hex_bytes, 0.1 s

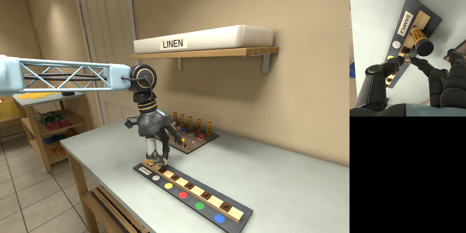R -59 339 540, 18 98 -1, 33 -5 94, 15, tips 0 -21 176, 30 105 171, 0 17 178, -30 105 171. Camera 416, -2 33 94, 100 5 0

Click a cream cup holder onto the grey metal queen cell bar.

8137F7802800800800FF2800800800800800800800800800800800800
